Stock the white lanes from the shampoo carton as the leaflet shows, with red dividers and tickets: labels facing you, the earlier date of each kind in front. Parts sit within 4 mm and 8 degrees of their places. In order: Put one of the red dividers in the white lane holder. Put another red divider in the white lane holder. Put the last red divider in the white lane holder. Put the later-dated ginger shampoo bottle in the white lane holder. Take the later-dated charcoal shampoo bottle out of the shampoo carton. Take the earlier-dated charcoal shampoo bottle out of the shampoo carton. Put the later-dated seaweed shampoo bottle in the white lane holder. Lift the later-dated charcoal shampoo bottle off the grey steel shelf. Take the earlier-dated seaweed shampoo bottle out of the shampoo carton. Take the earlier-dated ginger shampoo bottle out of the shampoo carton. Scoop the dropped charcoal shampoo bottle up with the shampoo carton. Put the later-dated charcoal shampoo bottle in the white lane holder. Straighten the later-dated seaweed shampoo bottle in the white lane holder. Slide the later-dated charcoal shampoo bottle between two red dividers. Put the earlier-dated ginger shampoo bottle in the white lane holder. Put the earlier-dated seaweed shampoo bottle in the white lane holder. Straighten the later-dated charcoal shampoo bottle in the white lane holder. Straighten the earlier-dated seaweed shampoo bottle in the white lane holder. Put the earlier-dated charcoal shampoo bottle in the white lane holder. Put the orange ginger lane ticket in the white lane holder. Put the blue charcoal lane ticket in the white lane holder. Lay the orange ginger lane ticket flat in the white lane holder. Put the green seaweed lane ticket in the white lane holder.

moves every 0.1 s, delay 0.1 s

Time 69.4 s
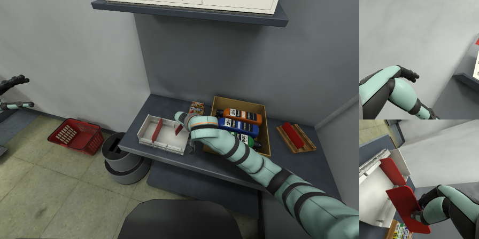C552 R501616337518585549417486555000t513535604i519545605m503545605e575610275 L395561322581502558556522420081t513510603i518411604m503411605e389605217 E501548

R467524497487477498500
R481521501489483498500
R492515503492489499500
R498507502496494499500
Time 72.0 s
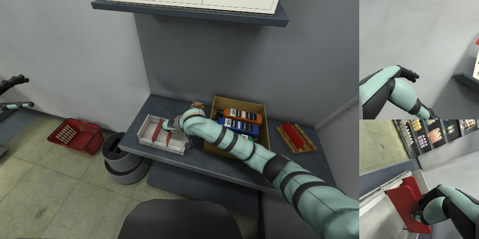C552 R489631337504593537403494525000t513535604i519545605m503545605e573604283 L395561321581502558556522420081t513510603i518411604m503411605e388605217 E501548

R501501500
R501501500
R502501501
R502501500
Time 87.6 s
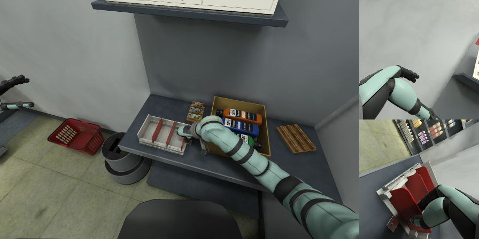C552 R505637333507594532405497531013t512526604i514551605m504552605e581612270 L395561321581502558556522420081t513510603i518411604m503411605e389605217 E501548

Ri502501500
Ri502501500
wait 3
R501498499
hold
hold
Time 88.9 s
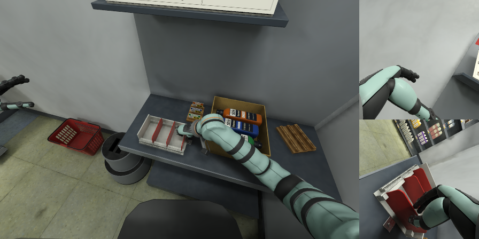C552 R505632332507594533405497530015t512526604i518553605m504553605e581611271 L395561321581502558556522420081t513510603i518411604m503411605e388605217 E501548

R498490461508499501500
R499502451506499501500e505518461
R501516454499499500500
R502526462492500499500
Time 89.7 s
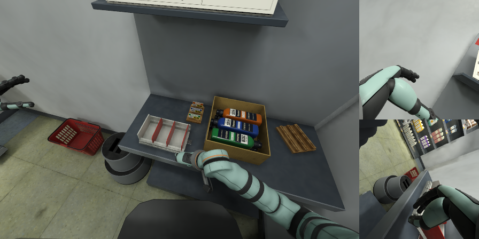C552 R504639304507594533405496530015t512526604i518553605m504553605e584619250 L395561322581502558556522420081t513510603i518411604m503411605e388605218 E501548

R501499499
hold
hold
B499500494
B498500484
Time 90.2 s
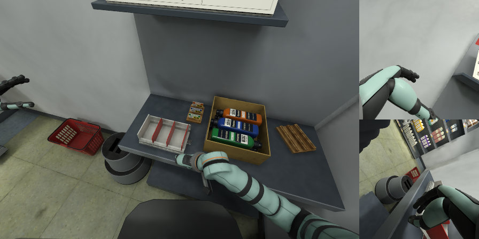C552 R504640303508594532405497531015t512526604i518553605m504553605e584620250 L395561322581502558556522420081t513510603i518411604m503411605e388605217 E501548

B496500472
B494500462
B492500452
B491499444
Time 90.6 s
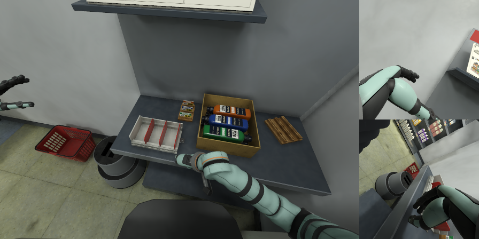C552 R504640303507594532405497531015t512526604i518553605m504553605e584619251 L395561321581502558556522420081t513510603i518411604m503411605e389605216 E501548

B490499436
B489500430
B488500427
B487500424
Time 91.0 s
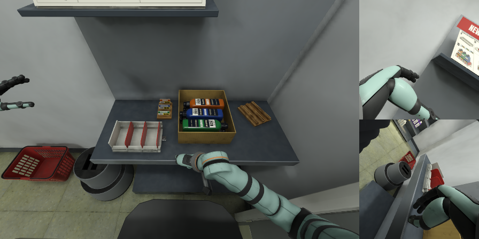C552 R504640303507594532405497531015t512526604i518553605m504553605e583619253 L395561322581502558556522420081t513510603i518411604m503411605e388605215 E501548

B487500423
B488500424
B489500427
B489500432
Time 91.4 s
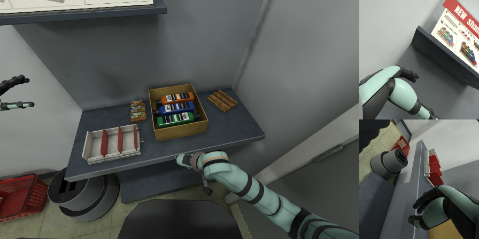C552 R504640303507594532405497531015t512526604i518553605m504553605e583620253 L395561322581502558556522420081t513510603i518411604m503411605e389605215 E501548

B490500438
B491499445
B493499454
B495500465
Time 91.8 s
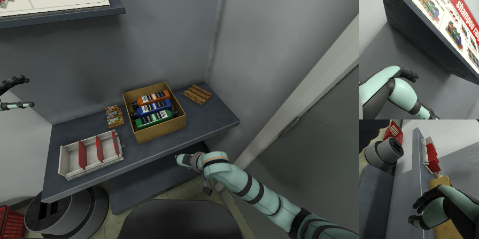C552 R504640303507594532405497531015t512526604i518553605m504553605e584620252 L395561322581502558556522420081t513510603i518411604m503411605e389605216 E501548

B496500475
B497500486
hold
hold
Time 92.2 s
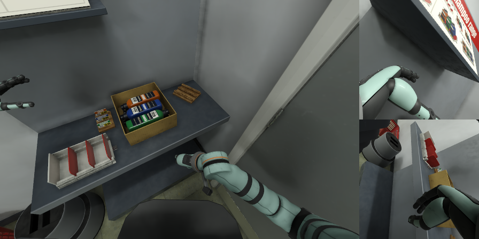C552 R504640303507594532405497531015t512526604i518553605m504553605e584620250 L395561322581502558556522420081t513510603i518411604m503411605e388605217 E501548

hold
hold
hold
L505502505497501502500t500498501i500502501m500502500
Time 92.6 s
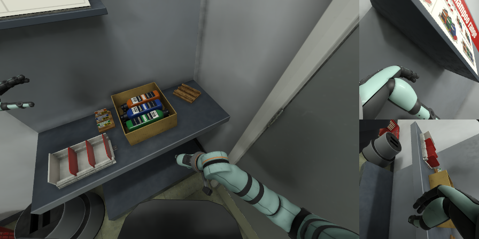C552 R504640303507594532405497531015t512526604i518553605m504553605e584620250 L395561322581502558556522420081t513510603i518411604m503411605e388605217 E501548

L510508514494503505500t500495501i500505501m500505500
L515515524491505508500t500496501
L519520531488506510500t500494500i500505500m500505500
L522523537486507511500t500495501i500502501m500501500
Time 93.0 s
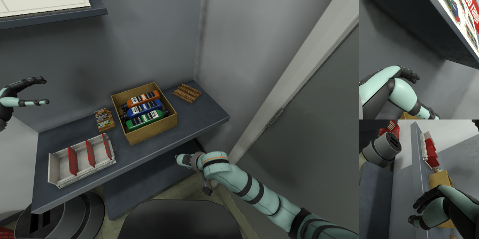C552 R504640303508594532405497531015t512526604i518553605m504553605e584620250 L400567330584515552550518415078t513506604i518416605m503415605e384601222 E501548

L523526540485508512500t500481502i500511502m500506501e481478540
L524528541484508512500t500496501i500503500m500502500e486478545
L524528540484508511500t500484500i500511500m500506500e492479549
L524528540483507510500t500508498i500494498m500500499e498481551
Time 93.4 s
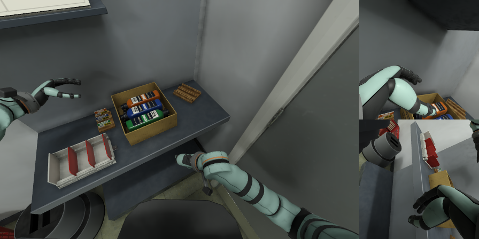C552 R504640303508594532405497531015t512526604i518553605m504553605e584620250 L410580347585540535536505407061t513495606i518423607m503419606e376592238 E501548

L524528540483506508500i500495499m500499500e505484554
L525528540482505508500e512486555
L527528539482504509500
L529528538482503510500
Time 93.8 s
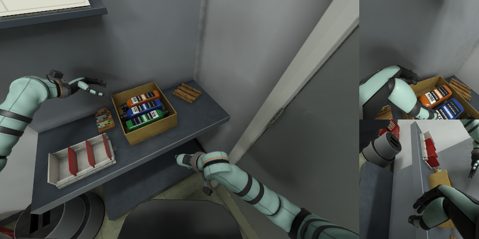C552 R504639303508594532405497531015t512526604i518553605m504553605e584620249 L420594364582556514528483405069t513501604i518420605m503419605e379585262 E501548

L531528538481501512500
L533527537482500515500
L534526535483499518500
L533524530485499520500
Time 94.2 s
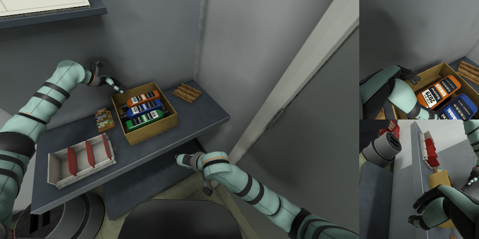C552 R504639303508594532405497531015t512526604i518553605m504553605e584620249 L433608380570571494531463412070t513502604i518419605m503419605e393579286 E501548

L530521523487499519500
L522517514491499516500
L514512506495499512500
L507506501498499506500
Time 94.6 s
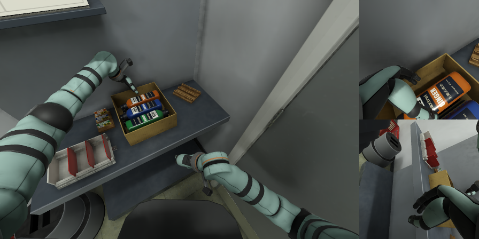C552 R504640302507594532405497531015t512526604i518553605m504553605e584620249 L442618389550584481542457420070t513502604i518419605m503419605e415571303 E501548

hold
L501498498
hold
hold
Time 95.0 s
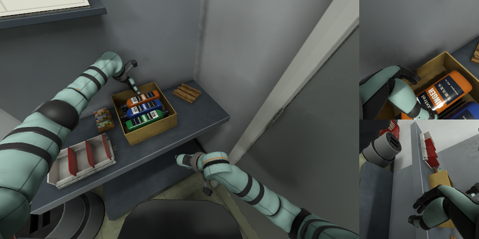C552 R504639303507594532405497531015t512526604i518553605m504553605e584620249 L444619389548586480544457421070t513502604i518419605m503419605e419570305 E501548

hold
hold
hold
L501496497
hold
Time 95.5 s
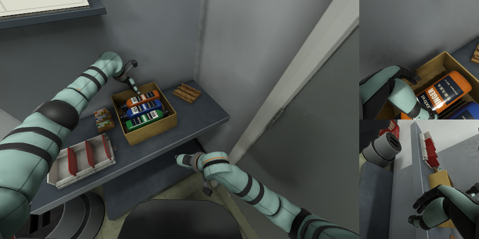C552 R504639303507594532405497531015t512526604i518553605m504553605e584620249 L444619389548586480544457421070t513502604i518419605m503419605e419570305 E501548

hold
hold
L503507496
L505516494501500500500
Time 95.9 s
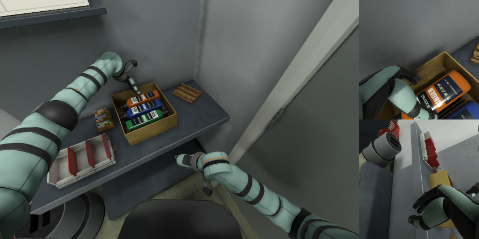C552 R504639303507594532405497531015t512526604i518553605m504553605e584620249 L444619389548586480544457421070t513502604i518419605m503419605e418570305 E501548

L507521494
L508521495t500496500i500502500m500502500
L508518496t500493500i500505500m500505500
L506512497
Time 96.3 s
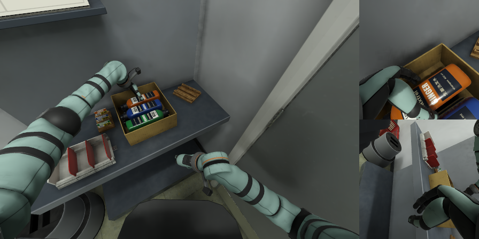C552 R504639303507594532405497531015t512526604i518553605m504553605e584620249 L447628387548586481544458420069t513501604i518420605m503419605e419575304 E501548

L503505497t500494500i500504500m500505500
Lt500499500i500505500m500505500
L500499498i500499500m500505500
Lt500491500i500504500m500502499
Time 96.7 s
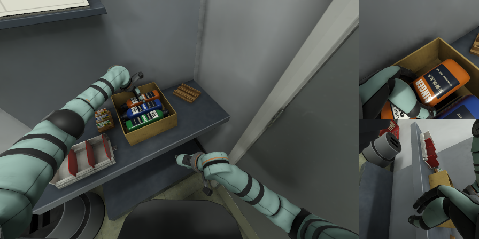C552 R504639303507594532405497531015t512526604i518553605m504553605e584620249 L448631386548586481544458420059t513496604i518424605m504425606e420576303 E501548

Lt501472497i500515500m500506499
Lt503458490i499526497m500512498
Lt503456487i499529496m500515498
Lt503456486i499530494m500517497
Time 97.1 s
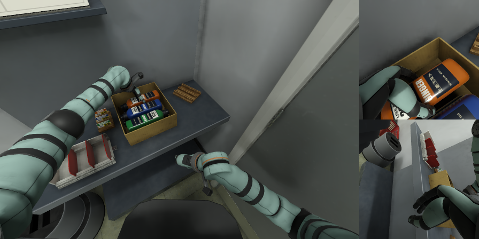C552 R504639303507594532405497531015t512526604i518553605m504553605e584620249 L448631386548586481543458420054t513493604i518426606m504426605e420576303 E501548

Li500530494
hold
L500497499
L500490499
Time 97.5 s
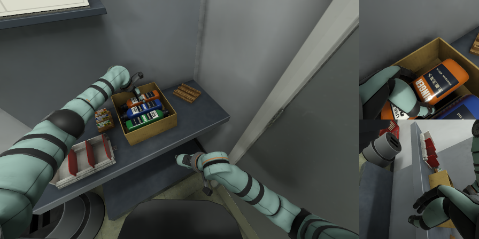C552 R504639303507594532405497531015t512526604i518553605m504553605e584620249 L448631386548586481543458421052t513492605i518427606m503427605e420576303 E501548

L500479499
L499467497502503499500
L496458494504506497500
L487461484510514495500
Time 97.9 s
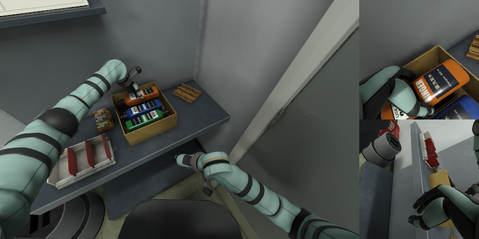C552 R504639302507594532405497531015t512526604i518553605m504553605e584619248 L448622386548586481541459418052t512492605i518427606m503426605e417575302 E501548

L476470473516521496500
L466478467519523501500
L461484465522522505500
L459488464523520509500t506457485
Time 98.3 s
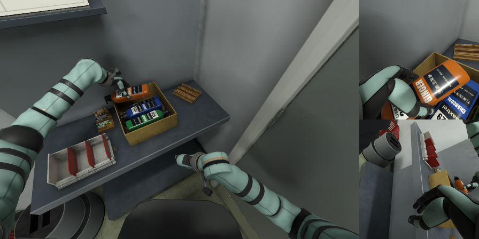C552 R504639302507594532405497531015t512526604i518553605m504553605e584620249 L436611375544589489513481403052t511492605i518427606m503426605e397578290 E501548

L459490464523518513500
L459491465524515516500
L459491465524512519500
L460492464522510521500
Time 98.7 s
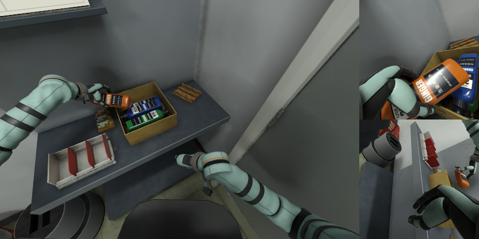C552 R504639303507594532405497531015t512526604i518553605m504553605e584619249 L417608361524596514488517402052t512492605i518427605m503427605e378580267 E501548

L462493463521508522500
L465494463520507524500
L468494462519506525500e494501444
L471495459517504527500e501508442
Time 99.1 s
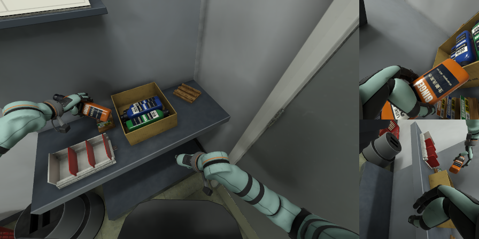C552 R504639303507594532405497531015t512526604i518553605m504553605e585619249 L399606346494590544466539415052t513492605i518427605m504427605e369576241 E501548

L473497457516502528500
L476498454514501529500
L479498450511500530500
L484500447508498531500
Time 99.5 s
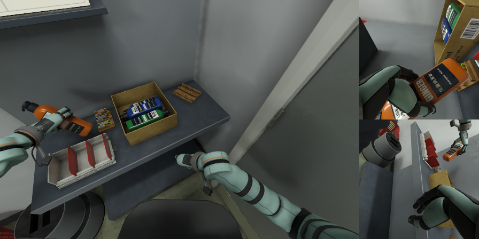C552 R504640303507594532405497531015t512526604i518553605m504553605e585619249 L387604327462567563446539426052t514492605i519427605m504427605e372581215 E501548

L489502445505496532500
L494504447500495529500
L498506453497494525500
L500507469496493519500
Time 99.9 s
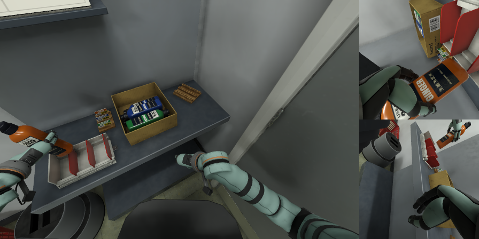C552 R504640303507594532405497531015t512526604i518553605m504553605e585619250 L381605305434540563436515424052t515492605i519427605m504427605e385585190 E501548

L500506485495493513500
L500503495496495506500
L500500499
hold
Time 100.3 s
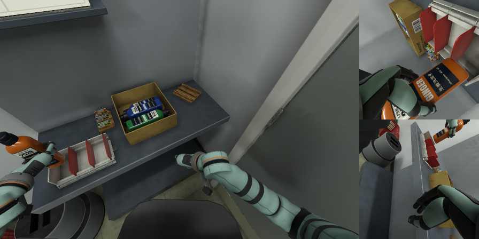C552 R504640303508594532405497531015t512526604i518553605m504553605e584620250 L381607298423532556441500419052t516492605i519427605m504427605e393588183 E501548

hold
Lt501457485i498530494
hold
L502498500
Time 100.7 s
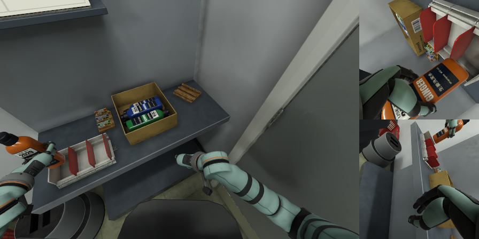C552 R504640303508594532405497531015t512526604i518553605m504553605e584620250 L381607298423532556441500419052t515492605i518427605m504427605e394588183 E501548

hold
L502498500
Lt500457485m501515497
hold
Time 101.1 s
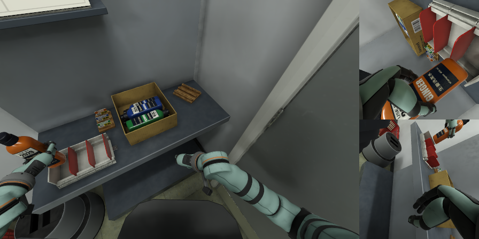C552 R504640303508594532405497531015t512526604i518553605m504553605e584620250 L381608298423532556441500419052t515492605i517427605m503427605e394588183 E501548

hold
L498500507498501501500
L494505514496501502500
L492513516496500501500t500457485
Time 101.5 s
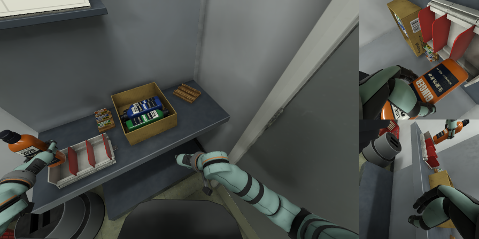C552 R504640303507594532405497531015t512526604i518553605m504553605e584620250 L380609301424533556441498419052t514492605i517427605m504427605e392588185 E501548

L494520513
L497521508
L499518503500501500500
L501514500
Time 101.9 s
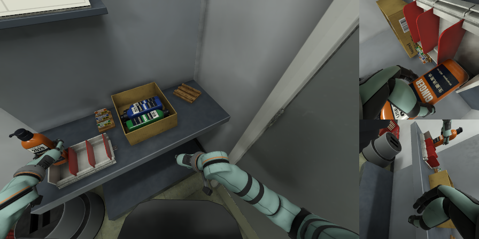C552 R504640303508594532405497531015t512526604i518553605m504553605e585619250 L377618306423534555441496420052t513492604i517427605m504427605e390592191 E501548

L501511499
L501509499
L501507500
L501503499
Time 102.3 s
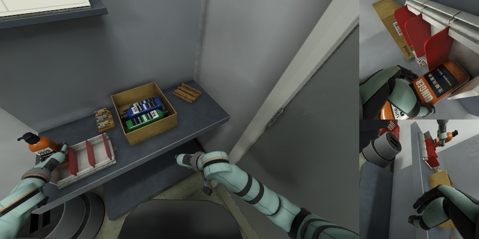C552 R504640303508594532405497531015t512526604i518553605m504553605e584620250 L377624306424534555440496420052t513492604i517427605m504427605e393596192 E501548

L502499499
hold
hold
L501497499
hold
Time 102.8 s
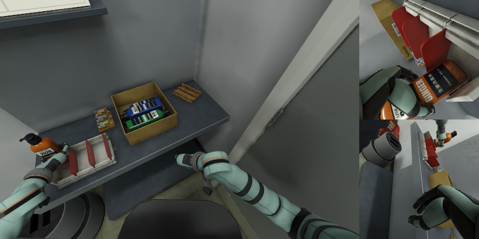C552 R504640303508594532405497531015t512526604i518553605m504553605e584620250 L377625306424534555440496420052t513492604i517427605m504427605e394597192 E501548

L501496499
L500496499
hold
hold
hold
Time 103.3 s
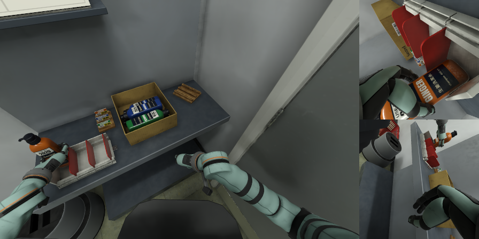C552 R504640303508594532405497531015t512526604i518553605m504553605e584620250 L376625306424534555440496420052t513492604i517427605m504427605e393596192 E501548

L502495499
L502494499
L503495500500498501500
L504496500500497501500
L503497499500498500500
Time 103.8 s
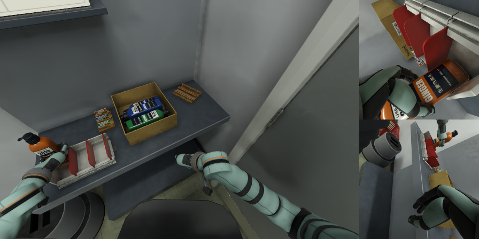C552 R504640303508594532405497531015t512526604i518553605m504553605e584620250 L377624306423534554441495419052t513492604i517427605m504427605e394597192 E501548

L502499499
L501500500
L501500500
hold
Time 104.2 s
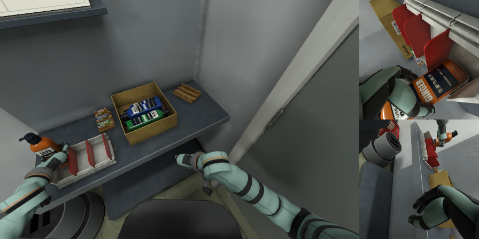C552 R504640303508594532405497531015t512526604i518553605m504553605e584620250 L377624306422534553443495418052t513492604i517427605m504427605e395598192 E501548

hold
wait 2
Lt501466492i500522497m500512499
Lt500488499i500508500m500504500
Lt500501500i500499500m500499500
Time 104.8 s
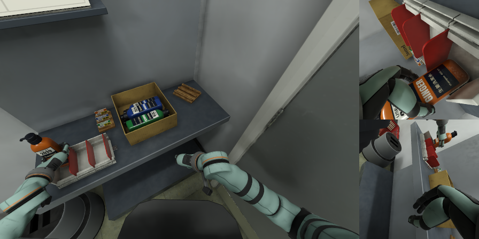C552 R504640303508594532405497531015t512526604i518553605m504553605e584620250 L377625306422534553443495418053t513492605i518427605m504426605e395598192 E501548

hold
Li499500500
L501498499t499483499i499507500m499504500
Lt501467494i499518499m500510499
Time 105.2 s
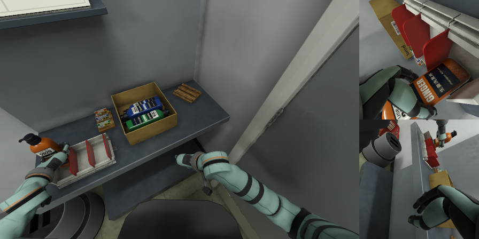C552 R504640303507594532405497531015t512526604i518553605m504553605e584620250 L377625306422534553443495418058t514495604i518425605m504425605e395598192 E501548

Lt501469495
Lt500492500i500506501m500503500
Lt500504500i500499500m500499500
L502499499t500505500i500498500m500498500
hold
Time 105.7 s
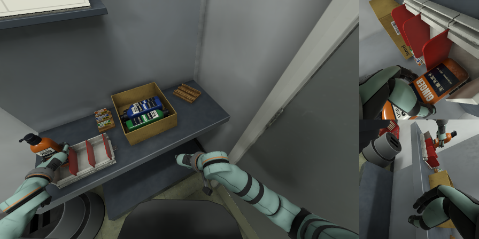C552 R504640303507594532405497531015t512526604i518553605m504553605e584620250 L377625306422534553443495418057t514494605i518424606m504425606e395598192 E501548

L501498500
L501498500m500501500
L503498498i500501500m500501500
L507497495t500502500i500499500m500499500
L515494490
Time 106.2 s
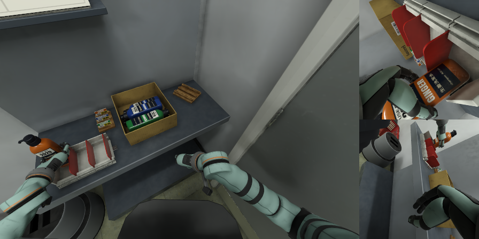C552 R504640303507594532405497531015t512526604i518553605m504553605e584620250 L378625306422534553443495418061t514497605i518423605m504424605e395598192 E501548

L521493487501500498500t500504500i500497500m500497500
L525494496504500488500t499504500i500497500m500496500
L526495509506501477500i500497500
L525497521505500472500
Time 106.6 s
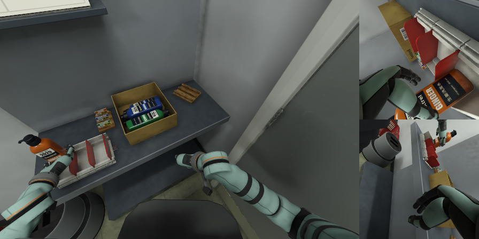C552 R504640303507594532405497531015t512526604i518553605m504553605e584620250 L386623303425539554443502418068t514501605i518421606m504421605e400599188 E501548

L525498528503499469500
L524497531500498468500
L524495531498498469500
L523494532496497469500
